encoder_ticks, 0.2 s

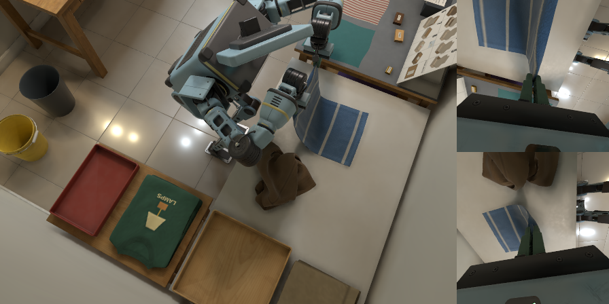R joints 148 36 -79 116 111 -102 -6, 423 -131 247, 14 0 -99, -99 1 -14, 3. L joints 148 34 -78 116 -69 102 -5, 418 120 249, 14 0 -99, -99 0 -14, 5. Torso joints 295. Base. Camera 548 -854 1543, -20 31 -93, 89 46 -4
3726,2458,1154,3366,3307,883,1976,3,3729,2439,1157,3365,1263,3209,1988,5,295,0,0,2048

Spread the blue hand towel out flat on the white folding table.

3705,2465,1148,3401,3353,893,2008,0,3709,2445,1149,3399,1309,3198,2020,6,296,0,0,2048
